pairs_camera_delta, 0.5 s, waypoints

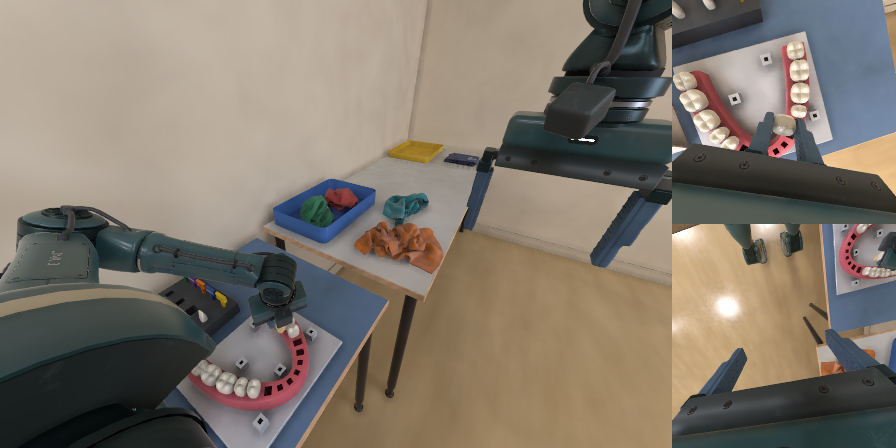R 219 11 276, 0 85 52, -82 -30 49, 110. L -134 225 580, -16 65 74, 89 -23 39, 29. Base. Camera 646, 0 -85 -52

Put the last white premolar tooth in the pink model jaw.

L: position x=+43 y=+12 z=-4 rotation rx=+0.0 ry=+2.1 rz=+1.3 grip=-4 | base forward=+0 left=+0 turn_left=+0.0
